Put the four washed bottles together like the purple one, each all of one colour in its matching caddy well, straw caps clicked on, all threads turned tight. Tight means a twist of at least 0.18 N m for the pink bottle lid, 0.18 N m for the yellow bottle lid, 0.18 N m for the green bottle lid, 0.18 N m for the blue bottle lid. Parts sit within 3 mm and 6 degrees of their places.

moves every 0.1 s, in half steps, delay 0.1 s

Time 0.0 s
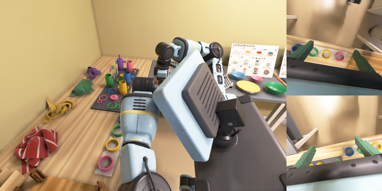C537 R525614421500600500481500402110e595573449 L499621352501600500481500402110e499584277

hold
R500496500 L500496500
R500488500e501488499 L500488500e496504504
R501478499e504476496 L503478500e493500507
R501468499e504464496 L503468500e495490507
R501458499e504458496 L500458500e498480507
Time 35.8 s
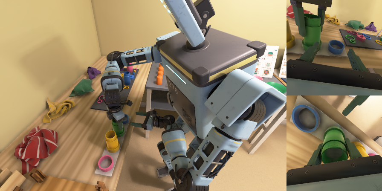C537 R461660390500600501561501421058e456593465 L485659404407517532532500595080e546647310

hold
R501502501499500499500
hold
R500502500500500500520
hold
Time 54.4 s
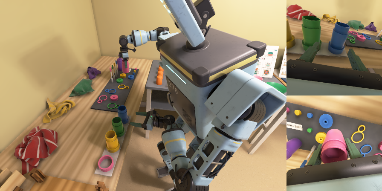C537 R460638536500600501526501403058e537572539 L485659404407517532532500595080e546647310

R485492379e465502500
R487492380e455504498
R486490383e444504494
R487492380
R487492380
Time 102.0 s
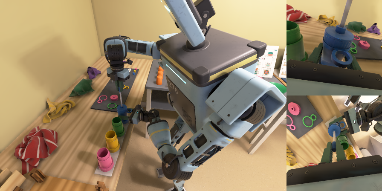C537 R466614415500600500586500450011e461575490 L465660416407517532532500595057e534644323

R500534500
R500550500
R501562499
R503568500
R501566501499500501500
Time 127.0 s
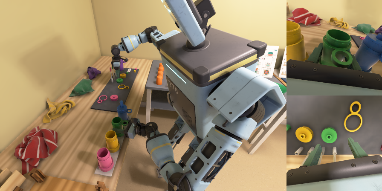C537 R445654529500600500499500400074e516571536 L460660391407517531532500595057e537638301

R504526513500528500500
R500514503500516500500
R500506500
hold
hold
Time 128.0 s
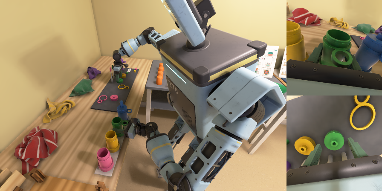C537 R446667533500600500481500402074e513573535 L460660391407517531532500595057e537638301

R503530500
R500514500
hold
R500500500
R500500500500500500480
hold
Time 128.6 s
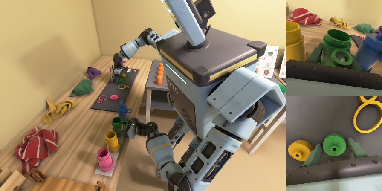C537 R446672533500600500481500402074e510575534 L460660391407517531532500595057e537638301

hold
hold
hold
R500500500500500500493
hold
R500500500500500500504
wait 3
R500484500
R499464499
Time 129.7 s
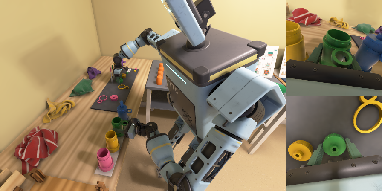C537 R446671533500600500481500402059e510574535 L460660391407517531532500595057e537638301

R500444492
R501432483500498500500
R500440476500490500500
R500458470500476500500
R501470459500456500500e507502502
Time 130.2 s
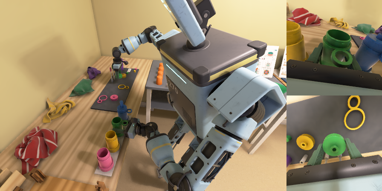C537 R446657528500600500487500401059e516571536 L460660391407517531532500595057e537638301

R499474445499438499500e500506500
R499480431499428499500
R500486422500426500500
R502490418500426500500
R502490418500426500500
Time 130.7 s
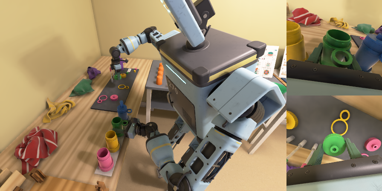C537 R446651508500600500554500416059e514572535 L460660391407517531532500595057e537638301

R502490418500428500500
R499488418500428500500
R500490416499426499500
R502490418499426499500
R502490418500426500500
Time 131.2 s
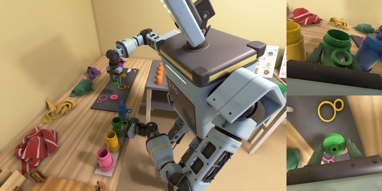C537 R446648485500600500596500471059e504575532 L460660391407517531532500595057e537638301

R502490418499426501500
R500490419499428501500
R500488416500426500500e446512470
R500490416500426500500
R499490418500428500500
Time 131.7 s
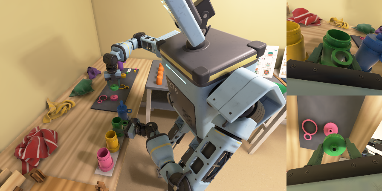C537 R446645465500600500594500535059e493579526 L460660391407517531532500595057e537638301

R502490418500426500500
R502488418499426501500
R500490419499428501500
R502490418500426500500e444506443
R500490416500426500500
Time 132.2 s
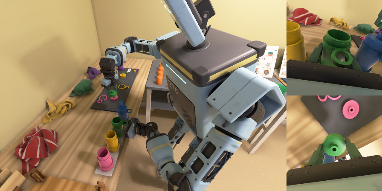C537 R446642440500600500542500591059e475583511 L460660391407517531532500595057e537638301

R500490416500426500500
R502488418500426500500
R504488418499426501500
R511490417499426501500
R518490422500428500500e465494432
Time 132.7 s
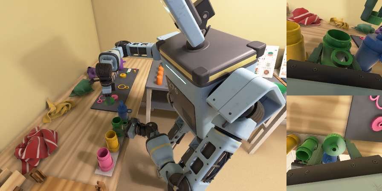C537 R448639416500600500471500596059e462585492 L460660391407517531532500595057e537638301

R525490429500430500500
R529492436500432500500
R534494445500438500500
R537496451499444499500
R535504452499440499500
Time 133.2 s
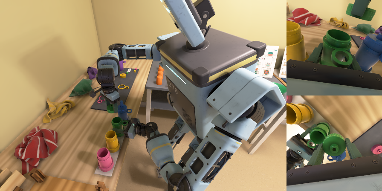C537 R455637400500600500424500565059e457584478 L460660391407517531532500595057e537638301

R532514455499436501500
R523522469499442501500
R512524486500456500500
R504520496500474500500
R501516499499488499500
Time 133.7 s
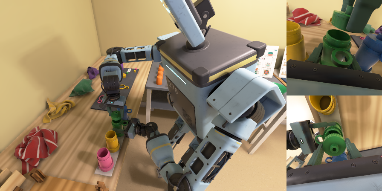C537 R461642392500600500402500520059e455587469 L460660391407517531532500595057e537638301

R500510500
R500504500500500500500
hold
hold
R499504493
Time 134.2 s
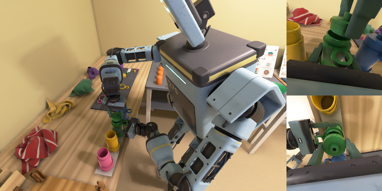C537 R461644392500600500401500517059e455588468 L460660391407517531532500595057e537638301

R497508484e498496483
R498510489
R499508496
R500510500
R500510500
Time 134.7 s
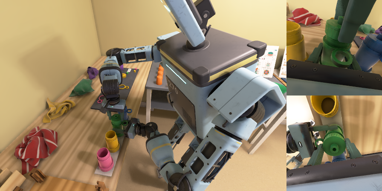C537 R461646390500600500401500517059e455588466 L460660391407517531532500595057e537638301

R500514500
R500514500
R500508500
hold
hold
R500502500500518500500
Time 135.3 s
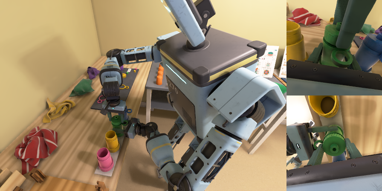C537 R461648390500600500401500517059e455589466 L460660391407517531532500595057e537638301

R500502500500538500500
R500502500500564500500
R497502500500588500500
R497502500499602499500
R497502500499608499500e503512503
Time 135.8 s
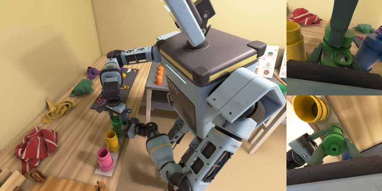C537 R461648390500600500420500559059e456591466 L460660391407517532532500595057e537638301

R499502501500612500500
R499502501500612500500
R499502501500614500500
R499502501499614499500
R499502501499610499500e504512502
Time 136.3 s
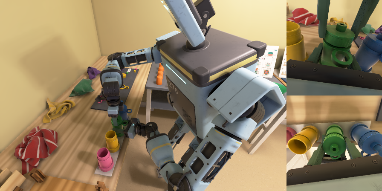C537 R461648390500600500511500599059e457595466 L460660391407517532532500595057e537638301

R499502501500612500500
R499502501500610500500
R499502501500612500500
R500502500500612500500
R500502500500612500500e506516500
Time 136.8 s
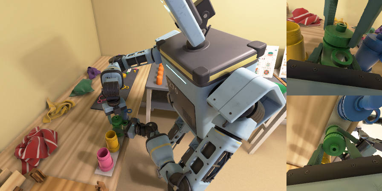C537 R461649390500600500592500539059e458600467 L460660391407517532532500595057e537638301

R500502500500610500500
R500502500499610499500
R500502500500610500500
R500502500500610500500
R500502500499610499500e507520499
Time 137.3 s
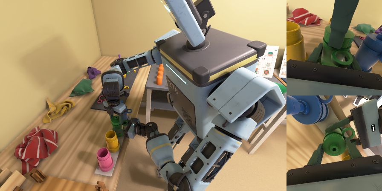C537 R461649390500600501572500431059e461607466 L460660391407517531532500595057e537638301

R500502500499610499500
R499502499500610500500
R500502497500610500500
R499500499500612500500
R499500499497610500500e511518498
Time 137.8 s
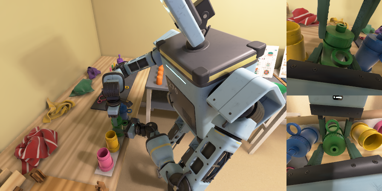C537 R461649390500600501486501401059e463612464 L460660391407517532532500595057e537638301

R499500499497602500500e494484505
R499502499500592500500e488474508
R499502499500570500500
R500500500499546501500
R500500500499524501500
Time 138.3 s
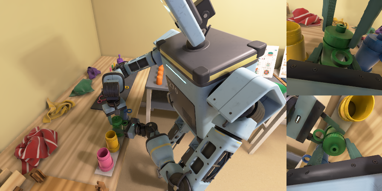C537 R461649390500600501414501449059e463612464 L460660391407517531532500595057e537638301

hold
hold
R499500499500500500515
hold
hold
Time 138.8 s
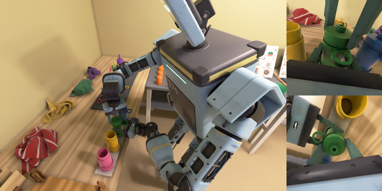C537 R461649390500600501409501459067e463613464 L460660391407517531532500595057e537638301

hold
R500502500499496501500
R500502500500484500500
R501500501500466500500
R500498500500440500500e488476505
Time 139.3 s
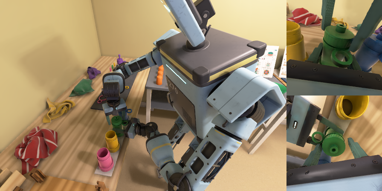C537 R461649390500600500411500454074e463612464 L460660391407517531532500595057e537638301

R500500500500418500500e480454510
R500500500500406500500
R501500501500398500500
R501500501500394500500e491476505
R500500500499394501500
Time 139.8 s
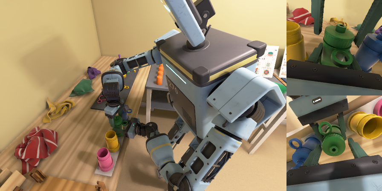C537 R461649390500600500469500405074e460605466 L460660391407517531532500595057e537638301

R499500501500396500500
R500500500500394500500
R499500499500394500500
R500500500500394500500e493478501
R500500500499396501500
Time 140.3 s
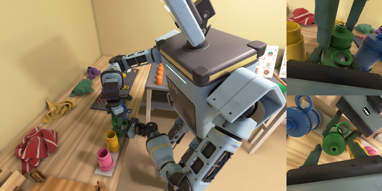C537 R461649390500600500565500424074e458599466 L460660391407517531532500595057e537638301

R501500501499396501500
R501500501501396501500
R500498500501394501500
R500500500500394500500
R499500501500394500500e496482501
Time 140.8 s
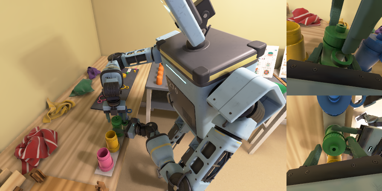C537 R461649390500600500597500525074e456594466 L460660391407517531532500595057e537638301

R499500501500394500500
R500500500499394501500
R500500500499402501500
R500500500500414500500
R500500500500436500500
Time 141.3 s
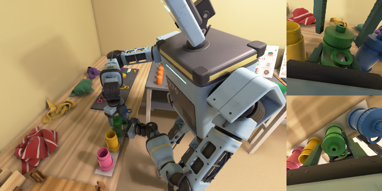C537 R461649390500600500542500591074e456591467 L460660391407517531532500595057e537638301

R500500500500458500500
R500500500500478500500
hold
hold
R500500500500502500480
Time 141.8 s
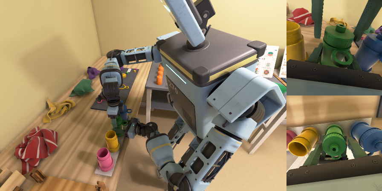C537 R461649390500600500507500600074e455590466 L460660391407517531532500595057e537638301

hold
R500500500500500500500
hold
R500500500500504500500
R500500500500524500492
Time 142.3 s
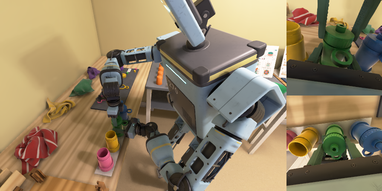C537 R461649390500600500508500600059e455590466 L460660391407517531532500595057e537638301

R500500500500544500500
R500500500500560500500
R500500500500574500500
R500500500500588500500
R500500500500598500500
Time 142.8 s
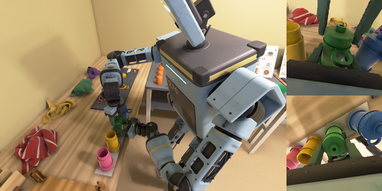C537 R461649390500600500551500586059e456593467 L460660391407517532532500595057e537638301

R500500500501604499500
R500500500501608499500e503510500
R500500500500608500500
R500500500500606500500
R500500500499606499500
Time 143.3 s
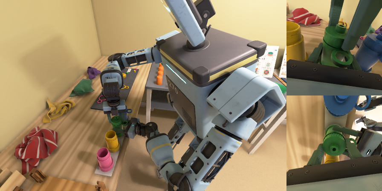C537 R461649390500600500600500504059e457597466 L460660391407517532532500595057e537638301

R500500500499606499500e504514502
R499500499499606499500
R499500499499606499500
R499500499499606499500
R500500500499608499500
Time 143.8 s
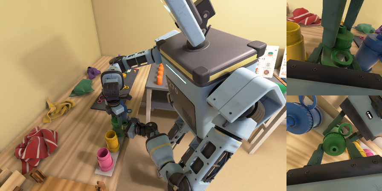C537 R461649390500600500547500412059e459603466 L460660391407518531532500595057e537638301

R500500500500606500500e506516500
R500500500500602500500
R499500499499592499500
R499498499497582500500
R499498499499572501500
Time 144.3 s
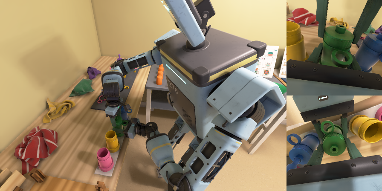C537 R461650390501600501463501407059e461607465 L460660391407518531532500595057e537638301

R500500500499562501500e503508500
R499500499499548501500
R499498499499538501500
R499498499500524500500
hold
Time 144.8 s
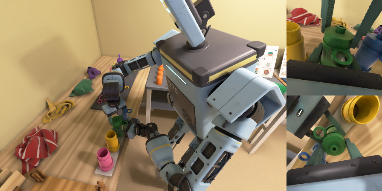C537 R461650390500600500421500439060e462610465 L460660391407517533534500594057e537638300

hold
hold
R500500500499502501515
hold
hold
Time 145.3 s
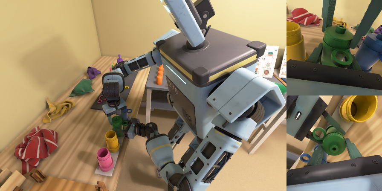C537 R461650390500600500420500441066e462610465 L460660391407517532533500594057e537638301

R501500499
R501492499
R500476500e492482500
R496460504500496500500e483458505
R490450509500490500500e481446509
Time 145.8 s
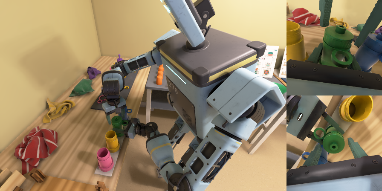C537 R461645390499600500420499440074e460606465 L460660391407517531532500595057e537638301

R478454520501486499500e482442522
R463472533501484499500e491454535
R457486539500482500500e501474540
R463494536500482500500e504486537
R471498548500478500500
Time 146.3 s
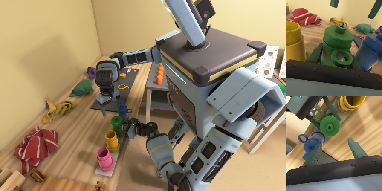C537 R452637398500600500429500430074e458596472 L460660391407517531532500595057e537638301

R471498572500472500500
R470496592500472500500
R473496602500474500500
R477494604500476500460
R482496605501478499460
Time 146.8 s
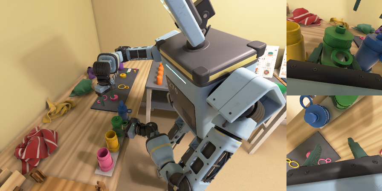C537 R445636420500600500449500414074e464593491 L460660391407517531532500595057e537638301

R486496604501482499460
R487496606500482500500e555468579
R487494606501480501500
R489496604501476501500
R489496607500474500500
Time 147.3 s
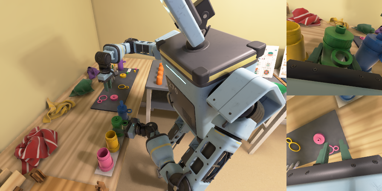C537 R441635450500600500466500406028e478586514 L460660391407517531532500595057e537639301

R489496607500476500500
R489496604501476499500
R489496604501474499500
R487496606500474500500
R489496607501474501500
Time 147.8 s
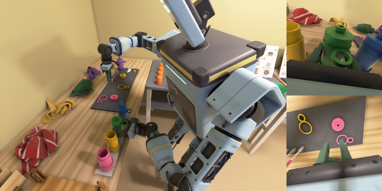C537 R438634479500600499490500400028e495578528 L460660391407517532532500595057e537638301

R489494607501474501500
R489494604501474499500
R489496607501474499500
R489496607500474500500
R489496607501474501500
